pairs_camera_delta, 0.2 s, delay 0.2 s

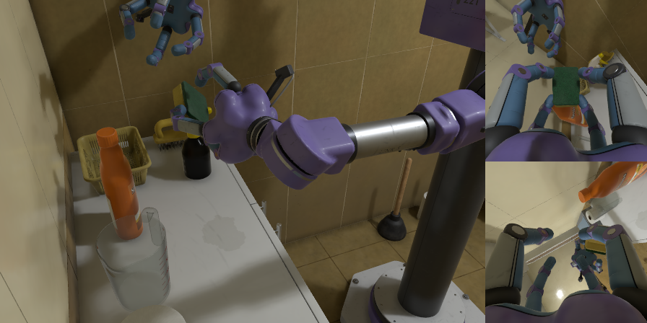R -177 -244 851, -19 78 -60, 95 31 10, 74, tips 0 -47 179, 47 0 178, 0 47 178, -47 0 179. L -71 -103 789, -55 -34 76, 83 -27 48, 70, tips 0 45 179, 45 0 179, 0 -45 179, -45 0 179. Camera 674, -2 -81 -58

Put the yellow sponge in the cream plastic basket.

R: position x=+60 y=+9 z=-9 rotation rx=-3.4 ry=-12.2 rz=-7.5 grip=+1 thumb thumb_x=+0 thumb_y=-1 thumb_z=+0 index index_x=+0 index_y=+0 index_z=+0 middle middle_x=+0 middle_y=+0 middle_z=+0 ring ring_x=+0 ring_y=+0 ring_z=+0 | L: position x=-8 y=-50 z=-32 rotation rx=-1.3 ry=-6.8 rz=+12.8 grip=-5 thumb thumb_x=+0 thumb_y=+0 thumb_z=+0 index index_x=+0 index_y=+0 index_z=+0 middle middle_x=-3 middle_y=+5 middle_z=-1 ring ring_x=+5 ring_y=-3 ring_z=-1
